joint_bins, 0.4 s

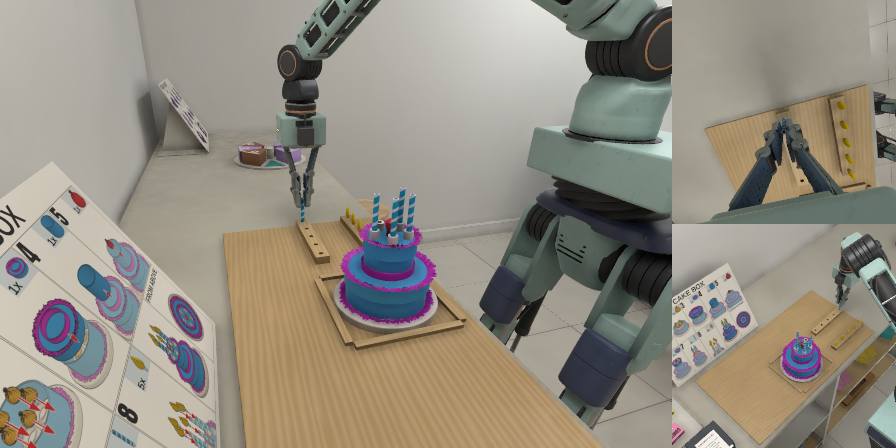R joints 8 59 -36 84 41 51 34, 522 -296 83, 0 0 -100, -100 2 0, 7. Torso joints 427. Base. Camera 708 508 383, -29 -87 -40, -95 31 2

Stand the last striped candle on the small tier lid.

109 99 116 145 115 141 139 8 128 128 128 128
